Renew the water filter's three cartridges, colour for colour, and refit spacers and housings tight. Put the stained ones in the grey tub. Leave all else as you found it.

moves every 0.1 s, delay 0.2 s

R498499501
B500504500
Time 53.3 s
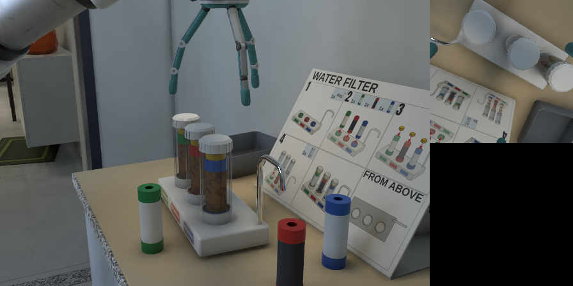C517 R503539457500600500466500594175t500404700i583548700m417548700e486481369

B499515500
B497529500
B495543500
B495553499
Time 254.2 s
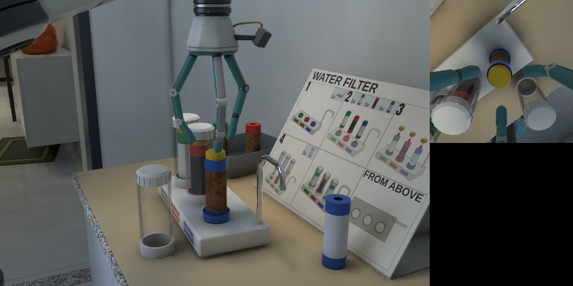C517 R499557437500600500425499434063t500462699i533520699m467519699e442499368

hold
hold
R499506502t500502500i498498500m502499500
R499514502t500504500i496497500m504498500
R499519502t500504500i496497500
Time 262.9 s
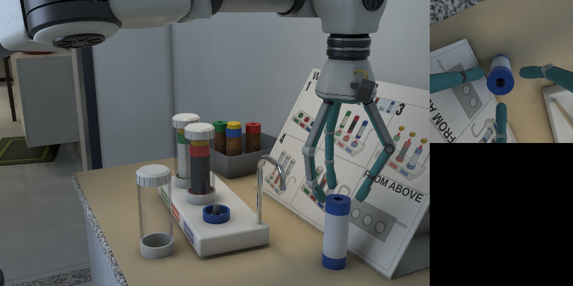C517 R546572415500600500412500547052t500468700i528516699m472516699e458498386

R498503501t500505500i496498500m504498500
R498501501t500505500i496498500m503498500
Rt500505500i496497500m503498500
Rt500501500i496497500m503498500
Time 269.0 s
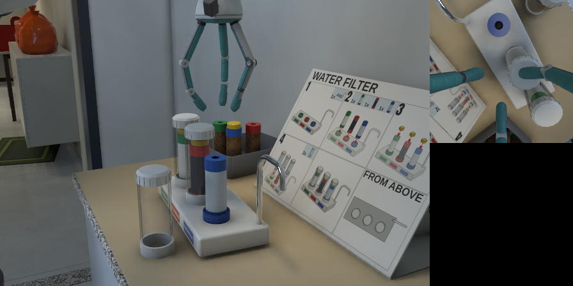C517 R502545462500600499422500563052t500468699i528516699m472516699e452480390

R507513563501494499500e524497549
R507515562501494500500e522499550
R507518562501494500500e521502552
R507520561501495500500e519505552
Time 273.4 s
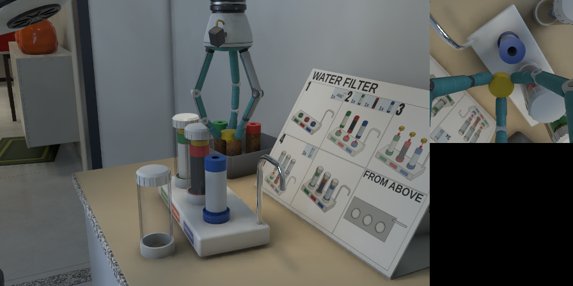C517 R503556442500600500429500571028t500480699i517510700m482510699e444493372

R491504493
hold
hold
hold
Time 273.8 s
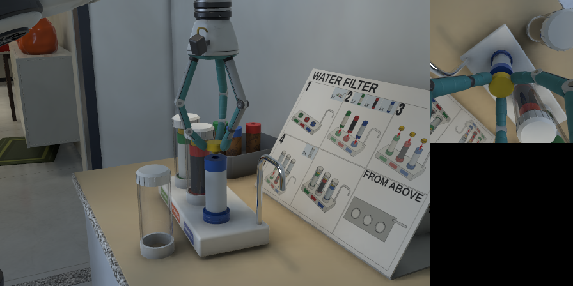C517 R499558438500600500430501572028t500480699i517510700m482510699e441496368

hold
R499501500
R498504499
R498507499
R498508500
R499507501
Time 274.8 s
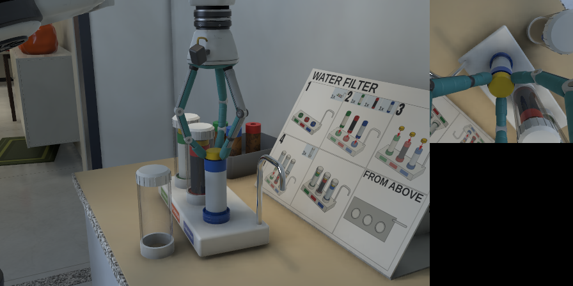C517 R499561437500600500430500572028t500480699i517510700m482510699e441498367

hold
R499499501
Rt500506498i490494496m509495497
R499499501500499500500t500502499i497498499m503498499
R499499501500498500500t500499500i501500500m499500500
R498498501t500499500i501501500m499501500
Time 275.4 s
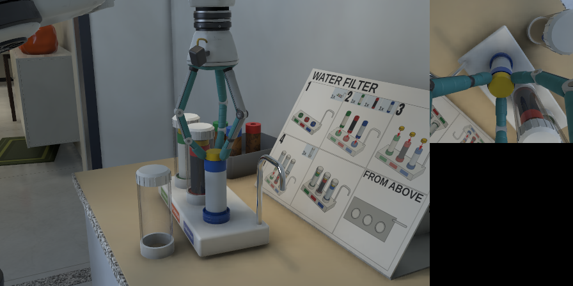C517 R499562437500600500430500572028t500479699i517510699m481510699e441498367

R498496500500498500500t500499500i502501500m499501500
R498490500t500498500i502501500m498501500
R498484500t500495500i506503500m496503500
R497479501t500489501i510506500m491505500
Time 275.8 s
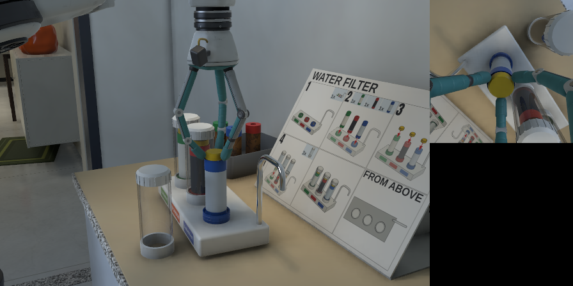C517 R499561437500600500429500570032t500478699i519511700m480511699e441498367

R493478499t500484501i514507500m487508500
R481482494t500486500i512507500m489507500e489502491
R466489489i507504500m493504500e481512482
R453499484500501500500e474524474
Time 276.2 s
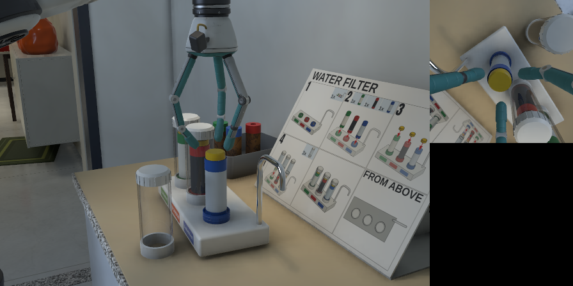C517 R498555437500600500428500570056t500465700i529517700m470517699e440497367

R448507483
R452514484
R460517487
R473517492
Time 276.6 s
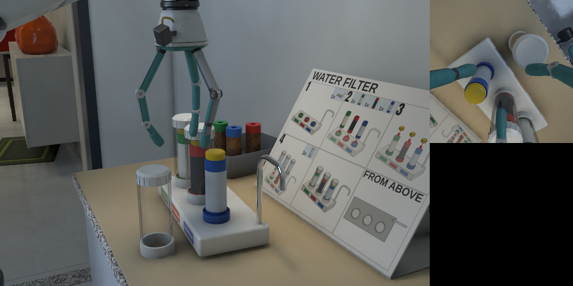C517 R482555431501600500429501570071t500458699i536521700m464521699e430507357

R485513496
R493507499
hold
hold
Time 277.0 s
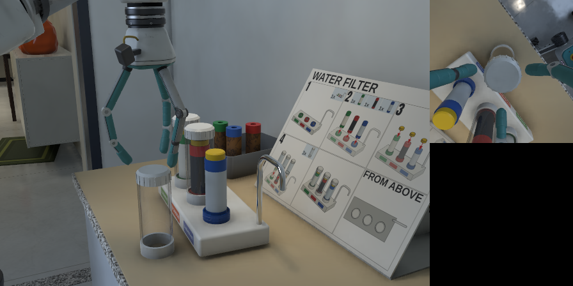C517 R473561428501600500429500570071t500458699i536521700m464521699e426514354

hold
R499507500t500505500i496497500m504498500
R500514499
R500517499t500505500i495497500m504498500
R499514500t500504500i495497500m504497500
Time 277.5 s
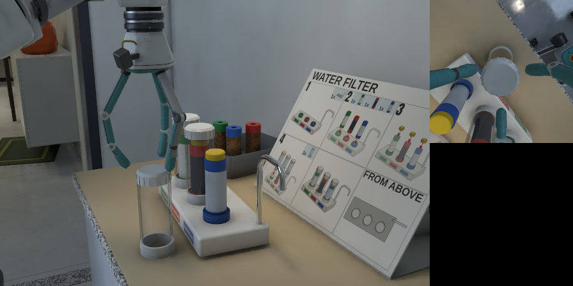C517 R473563428500600500429500570066t500461699i534520700m465520699e426515354

R499508500t500504500i495497500m504497500
R498504501t500504500i495497499m504498500
R499501501t500504500i495497499m504498500
R499500501t500500501i499500500m501500500
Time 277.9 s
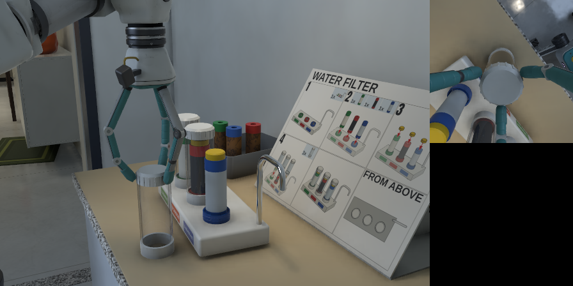C517 R473567427500600500429500570056t500465699i529517700m470517699e425516353

Rt500507499i489494498m510494498
R499498501t500516496i480488494m520488494
R499491501t500522494i473484491m527485491
R499481501500499500500
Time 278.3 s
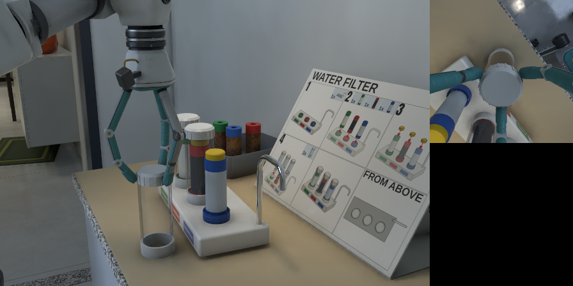C517 R473568427500600500429500570051t500467700i527515700m472516699e425517353

R500464501500492500500t500519495
R501449502500483500500
R505439503500471500500
R508435505500461500500
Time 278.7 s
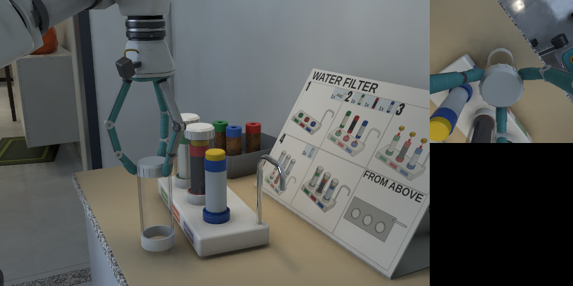C517 R474560427500600500425500567049t500469699i526516699m473516699e427512354

R513436507500453500500
R518437509500449500500e516463520
R525440512499446500500e517460524
R530444514499446499500
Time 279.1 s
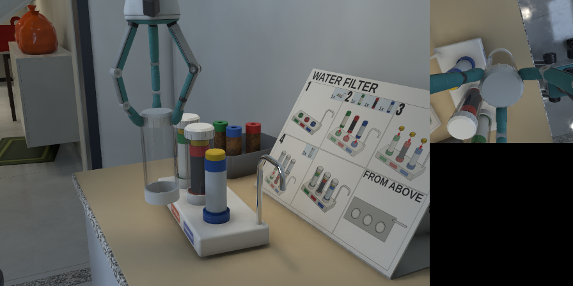C517 R478538429500600500403500525049t500469699i526516699m473516699e432500360

R534454515500451499500
R535466515500458500500e519476527
R532486514500467500500e516486521
R526504512500474499500e512496513
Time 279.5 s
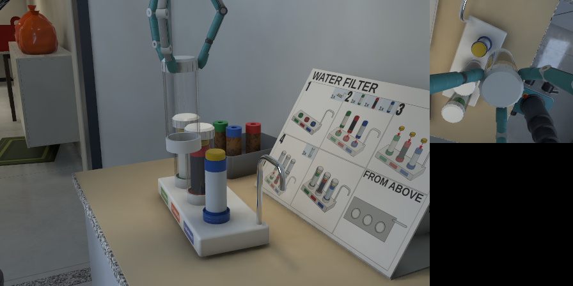C517 R489520434500600500407500463049t500469699i526516699m473516699e439487371

R517520508500480499500
R508529504500485499500
R502533501500491499500
R499535500
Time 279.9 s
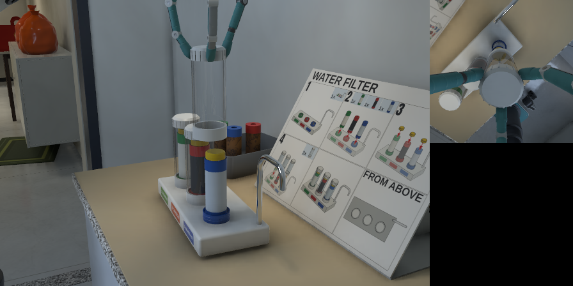C517 R498522437499600500423499436049t500469699i526516699m473516699e443487374

R499539501
R499543501e497520488
R498545501e496520488
R498542501e496519489
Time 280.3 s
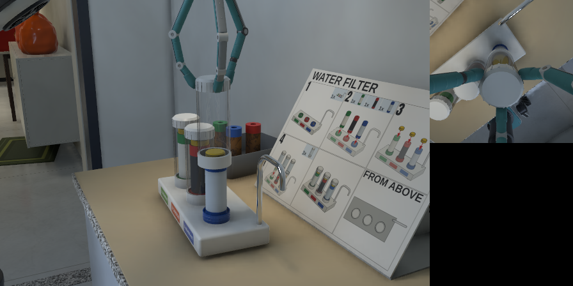C517 R499536437500600500427500432049t500469699i526516699m473516699e443494371

R498534501e498517492
R499522501e498512494
R498511501e498506496
R498503501
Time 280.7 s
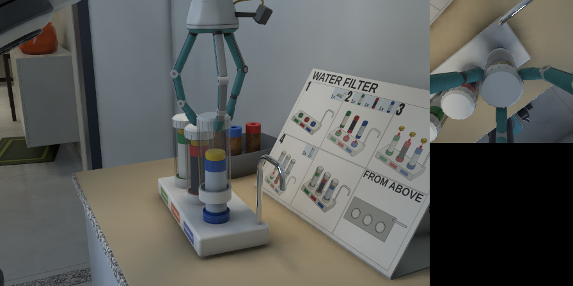C517 R499550437500600500427500432049t500469699i526516699m473516699e442499368

hold
hold
R500499500
R500501500
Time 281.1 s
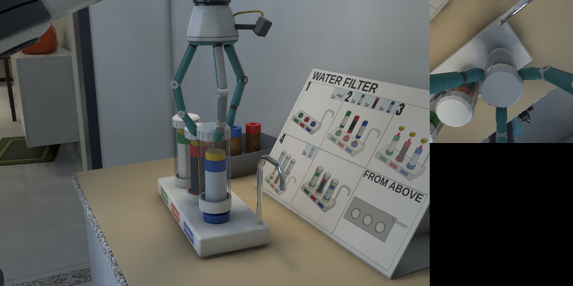C517 R499552437500600500427500432049t500469699i526516699m473516699e442499368

R500503500
R499504501
R498505501
R498505501
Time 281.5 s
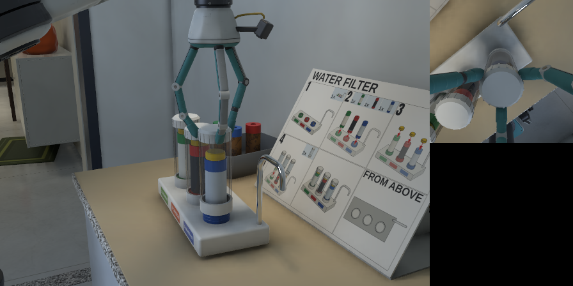C517 R499554437500600500427500432049t500469699i526516699m473516699e442500368

R499504501
R499502501500501500500i475483491
R499500501500505500500
R498499500500511500500
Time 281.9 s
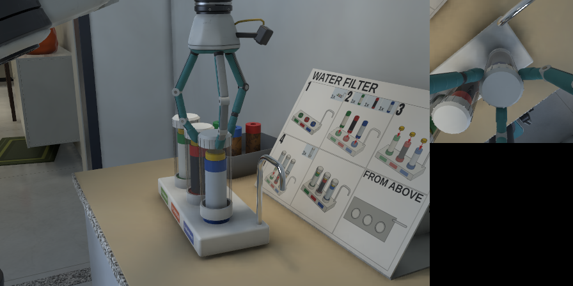C517 R499556438500600500427500432049t500468699i526515699m472515699e442501368

R498499500500523500500
R498499501500536500500
R498499501500551500500e498498499
R498499501500562500500
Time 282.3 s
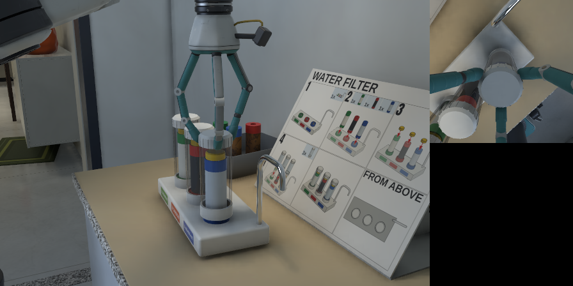C517 R499556438500600500412500452049t500468699i526514699m473515699e442501368

R499499501500568500500e497496499
R499499501500571500500
R499499501500572499500
R499499501500572499500e497498498
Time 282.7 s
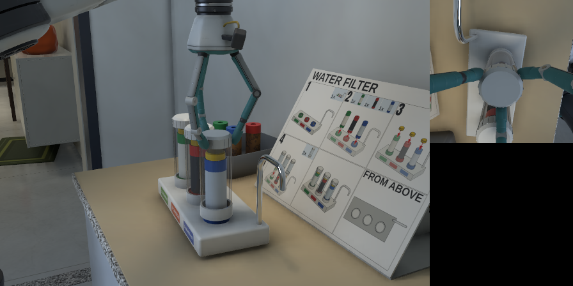C517 R499556438500600500402500517049t500468699i527514699m473516699e442500368

R499499500500571499500
R499499500500571500500e497495499
R499499500500571500500i474485491m525484492
R499499500500572500500
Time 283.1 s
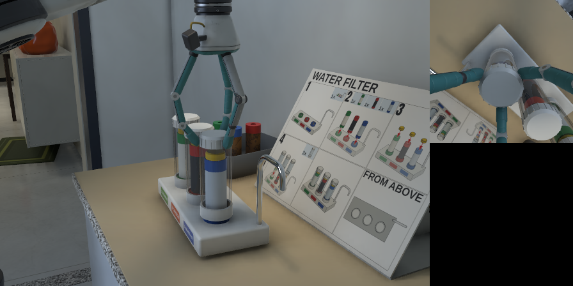C517 R499556438500600500450500587049t500469699i527515699m473516699e441498368

R498499500500572500500e498496500
R499499500500572500500
R498499500500572500500
R498499500500571500500e497497499
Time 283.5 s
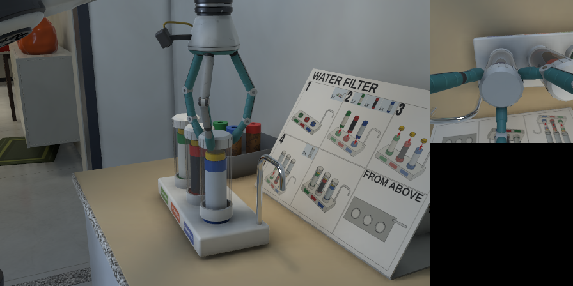C517 R499556438500600500544500590049t500469699i527515699m473516699e441496368

R498499500500571500500
R498499500500571500500
R498499500500572500500
R498499500500572500500
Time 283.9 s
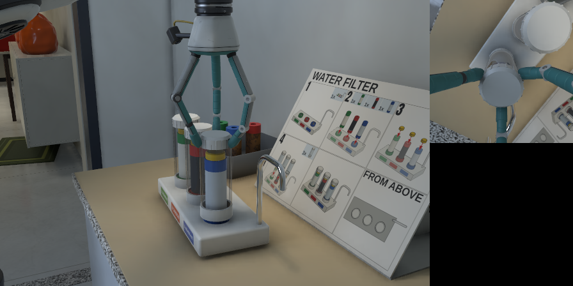C517 R499556438500600500597500524049t500469699i527515699m473516699e440495368

R498499500500572500500
R498499500500571500500
R498499501500571500500
R498499501500570500500i472486491m523484492
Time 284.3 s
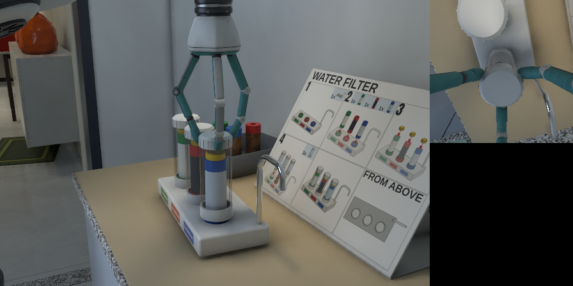C517 R499556438500600500581500441049t500469699i527515699m474516699e440495368

R498499501500562500500
R498499500500551500500
R498498500500532500500
R498498500500516500500
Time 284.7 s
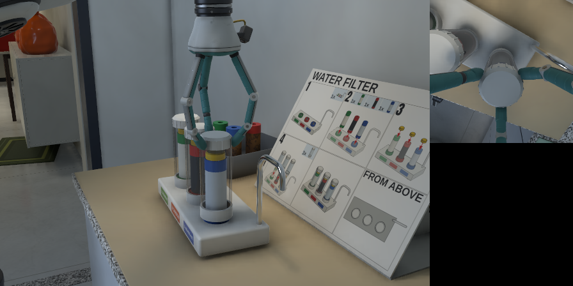C517 R499556438500600500517500401049t500469699i527515699m473515699e440494368

hold
hold
hold
R498499501500498500500t500515496i480489494m519489494
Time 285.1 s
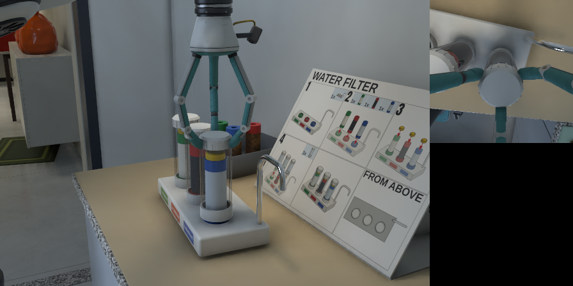C517 R499556438500600500503500400049t500468699i527515699m473515699e440494368

R498499501500496500500t500505499i493496499m506496499
R498499501500488500500t500499500i501500500m499500500
R498499501500477500500t500499500i501500500m499501500
R498499501500459500500t500498500i501500500m499501500
R499498501500443500500t500498500i502500500m498502500
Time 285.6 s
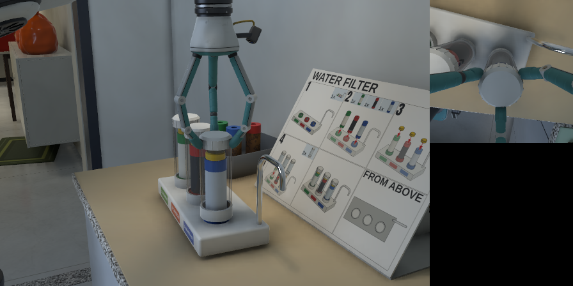C517 R499556438500600500511500401053t500467699i528516700m471515699e440495368

R498498501500433500500t500497500i503502500m497502500e501507498
R498498501500429500500i503501500
R498499501500428500500i503502500m498501500
R499499500500428500500t500499501m499501501e501505499
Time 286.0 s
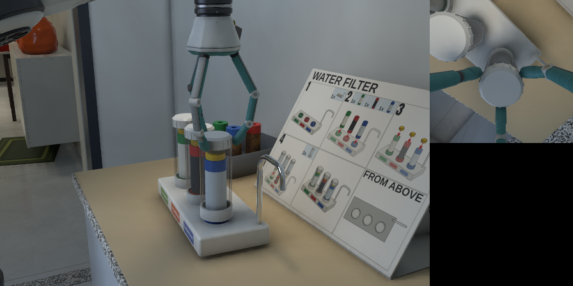C517 R499556438500600500571500430058t500464699i531518700m469517699e441497368

R499499500500428500500t500499501
R499498500500428500500m499501500
R498498501500428500500t500499500e501505499
R499499501499428500500
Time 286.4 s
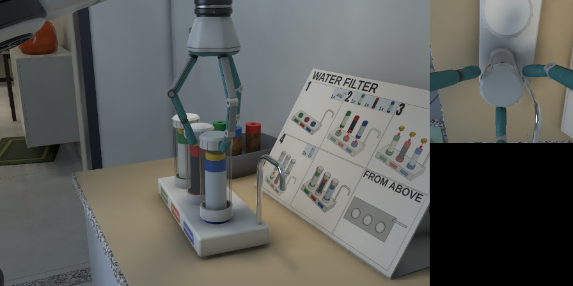C517 R499556438500600500599500510062t500463700i533519700m467518700e441499367

R499499501499428499500
R499499501500428500500e501505499
R499499501500428500500
R498498501500428500500
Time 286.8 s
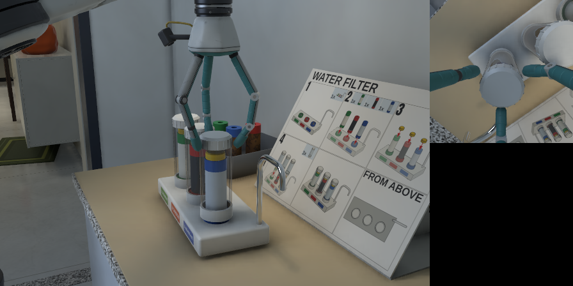C517 R499556438500600500564500577063t500462700i533519700m467519699e442500368

R498498501500428500500e500506498
R498499500500428500500
R499499500500428500500e500504499
R499499501499428499500
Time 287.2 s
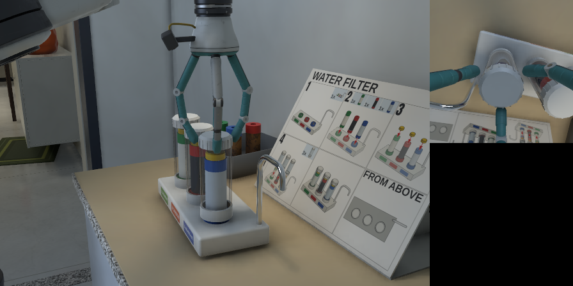C517 R499556438500600500482500598064t500462700i533519700m467519699e442501367

R499498501500428499500
R498498501500429500500e500503499
R498498501500437500500
R498498501500449500500
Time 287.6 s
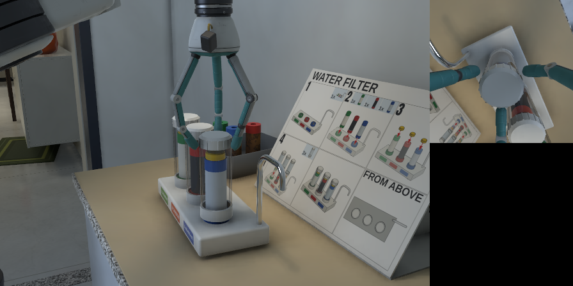C517 R499556438500600500408500539064t500462700i533519700m467519699e443503367

R499499501500468499500
R499499500500484500500
hold
hold
